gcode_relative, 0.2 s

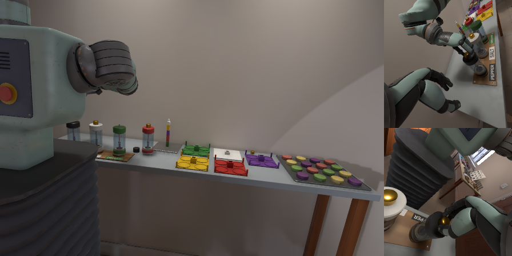R 379 118 1005, 0 -1 -100, -93 36 -1, 15, tips 12 25 104, 20 53 105, 5 53 105. L 369 263 1046, 0 0 -100, -77 64 0, 33, tips 13 -17 104, 20 -62 105, 6 -62 105. Base. Camera -521 -510 1244, 97 9 -24, 11 -99 8

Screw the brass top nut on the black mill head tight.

T1 G91 G1 X0.0 Y0.0 Z-0.7 A0.3 B0.0 C-19.3 S0.6
T1 M100 (thumb) -0.1 1.1 0.2
T1 M100 (index) -0.1 -1.0 0.2
T1 M100 (middle) 0.2 -2.0 0.5
T2 G91 G1 X0.0 Y0.0 Z0.0 A0.0 B0.0 C0.0 S32.3
